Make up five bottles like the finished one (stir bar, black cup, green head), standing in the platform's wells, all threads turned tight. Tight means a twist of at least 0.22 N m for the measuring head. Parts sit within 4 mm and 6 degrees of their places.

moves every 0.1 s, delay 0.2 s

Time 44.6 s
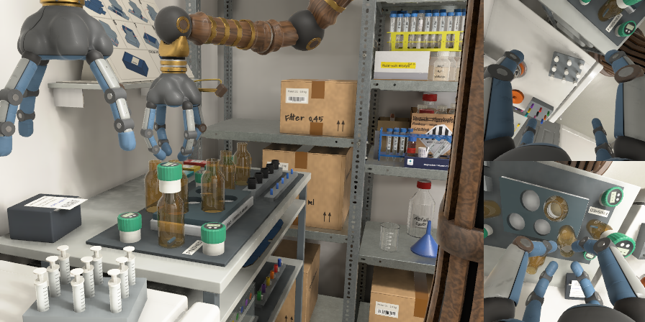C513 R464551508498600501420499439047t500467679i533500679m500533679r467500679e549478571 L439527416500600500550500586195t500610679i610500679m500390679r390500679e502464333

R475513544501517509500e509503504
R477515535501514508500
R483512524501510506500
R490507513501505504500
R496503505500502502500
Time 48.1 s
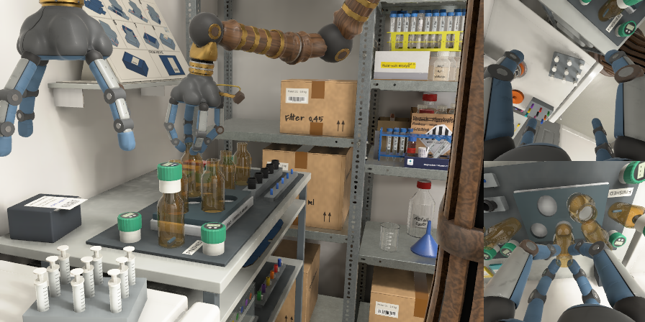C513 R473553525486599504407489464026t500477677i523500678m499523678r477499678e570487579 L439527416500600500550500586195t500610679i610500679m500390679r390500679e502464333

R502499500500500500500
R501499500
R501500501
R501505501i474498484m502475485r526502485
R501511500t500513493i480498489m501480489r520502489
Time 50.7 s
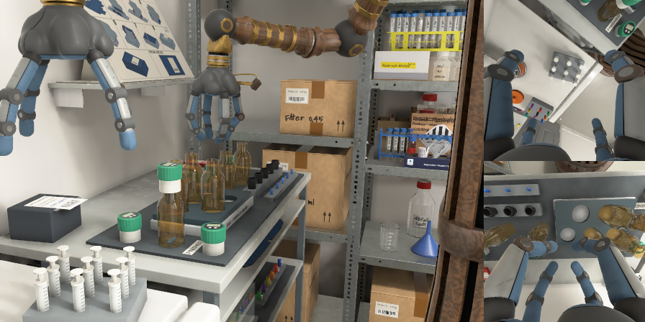C513 R488549554496600501409497458046t500467679i533500679m500533679r467500679e587482593 L439527416500600500550500586195t500610679i610500679m500390679r390500679e502464333

R511512530500499498500e510495507
R506508517
R503503507
R502500502
hold
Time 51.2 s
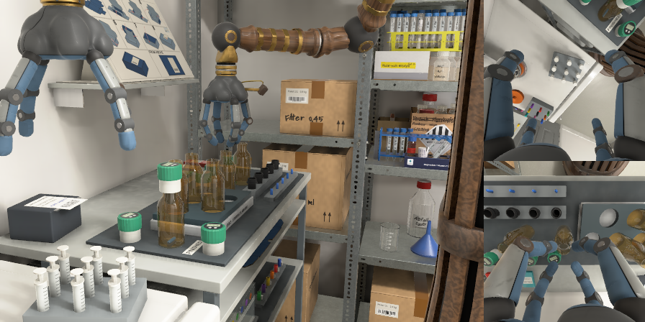C513 R493555568499600500410499457046t500467679i533500679m500533679r467500679e594479597 L439527416500600500550500586195t500610679i610500679m500390679r390500679e502463333

hold
R502500501
hold
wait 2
R501510500
R501520500t500502500i497500500m500497500r503500500
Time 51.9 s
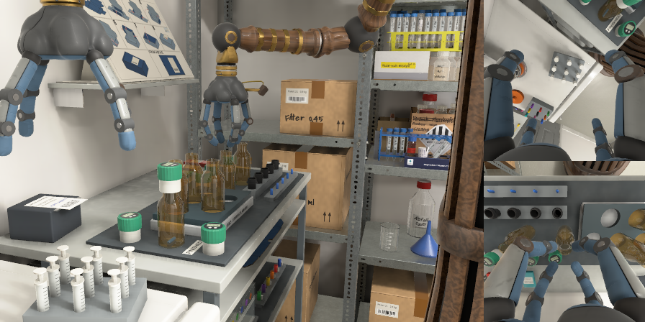C513 R493555568499600500410500457046t500467679i533500679m500533679r467500679e594479597 L439527416500600500550500586195t500610679i610500679m500390679r390500679e502463333

R502522500t500508500i491500500m500491500r509500500
R502519500t500512500i488500500m500487500r512500500
R501511500500500500500t500506500i495500499m500495499r505500499
Rt500505498i491500496m500491496r509500496
R502500501t500511493i482500489m500482489r518500490
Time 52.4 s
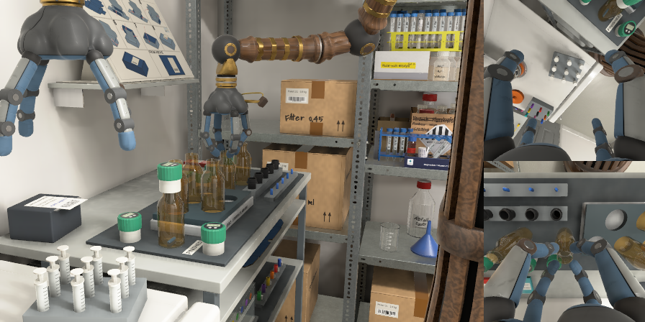C513 R493565568500600500410500457029t500476679i525500680m500525680r475500679e594482594 L439527416500600500550500586195t500610679i610500679m500390679r390500679e502463333

Rt500518489i472500484m500473484r527500484
Ri473500484m500473484
hold
R501497499
R500487497
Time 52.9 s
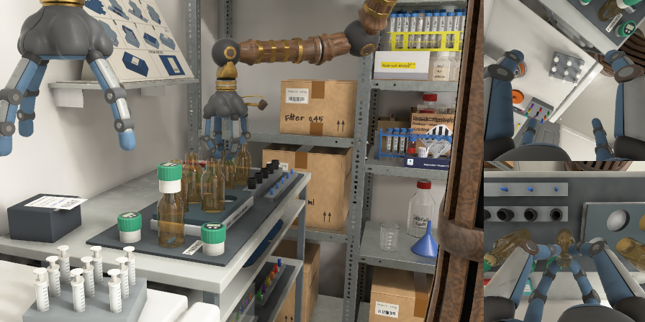C513 R493565568500600500410500457025t500477677i523500678m500523678r478500678e594482594 L439527416500600500550500586195t500610679i610500679m500390679r390500679e502463333

R497475494
R491466486500501500500
R484464476500502500500e474493501
R479476465500502500500e466496494
R476491460500502500500e463501486
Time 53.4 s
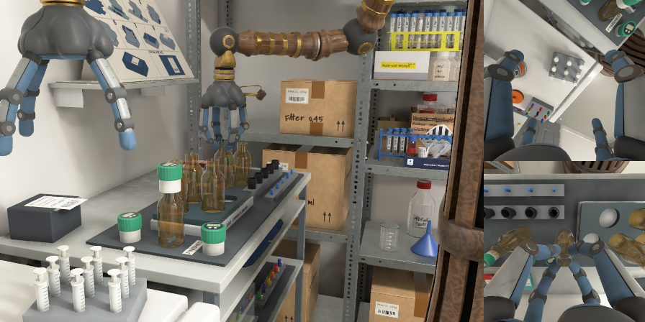C513 R490554563500600500409500458025t500477677i523500678m500523678r478500678e588480595 L439527416500600500550500586195t500610679i610500679m500390679r390500679e502464333

R482502465e471504484
R491506476500501500500e483504488
R498505489
R501501497
hold
